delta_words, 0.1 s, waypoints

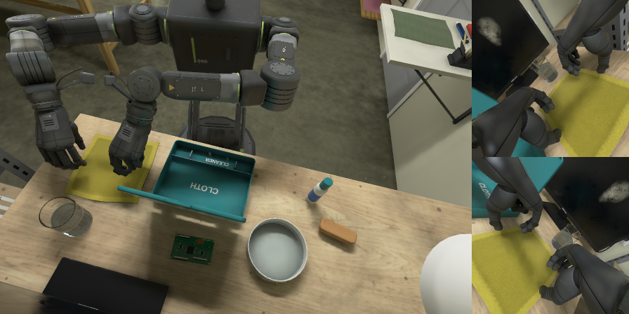R -372 581 328, 1 100 -3, 27 -4 -96, 39, tips 15 20 125, 21 74 126, 4 74 125, -12 75 122, -27 77 109. L -232 580 313, -2 100 -3, 47 3 88, 40, tips 15 -19 124, 23 -74 125, 6 -74 125, -10 -40 66, -22 -39 60. Base. Camera 636, 7 86 50, 100 -8 0

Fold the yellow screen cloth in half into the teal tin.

R right 1 down 15 away 4 cw 1 open 1t500500500i500500500m500501500r500500500l500500500 L down 15 away 4 cw 1 open 1t500500500i500500500m500500500r501500500l500500500 B500499500
